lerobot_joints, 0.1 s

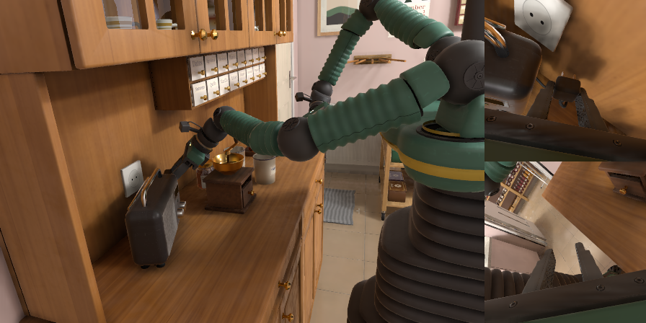R joints 40 53 25 111 -141 -56 72, 414 -107 1031, -9 85 -52, 79 -26 -56, 34. L joints 17 116 110 60 18 -67 76, 792 141 969, 70 21 -69, 45 -87 19, 35. Torso joints 776. Base. Camera 143 913 1353, 43 -84 -33, -90 -44 -6
{"right_j1.pos": 40.3, "right_j2.pos": 53.4, "right_j3.pos": 24.8, "right_j4.pos": 111.0, "right_j5.pos": -141.4, "right_j6.pos": -55.8, "right_j7.pos": 72.3, "right_grip.pos": 31, "left_j1.pos": 17.2, "left_j2.pos": 115.7, "left_j3.pos": 110.5, "left_j4.pos": 60.1, "left_j5.pos": 18.0, "left_j6.pos": -67.1, "left_j7.pos": 76.4, "left_grip.pos": 32, "t1.pos": 776.3, "forward.pos": 0.0, "left.pos": 0.0, "turn_left.pos": 0.0}

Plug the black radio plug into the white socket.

{"right_j1.pos": 40.3, "right_j2.pos": 53.3, "right_j3.pos": 24.8, "right_j4.pos": 111.1, "right_j5.pos": -141.4, "right_j6.pos": -55.7, "right_j7.pos": 72.3, "right_grip.pos": 31, "left_j1.pos": 20.7, "left_j2.pos": 117.0, "left_j3.pos": 109.7, "left_j4.pos": 64.2, "left_j5.pos": 17.8, "left_j6.pos": -67.9, "left_j7.pos": 76.0, "left_grip.pos": 23, "t1.pos": 776.3, "forward.pos": -0.3, "left.pos": 0.0, "turn_left.pos": 0.0}
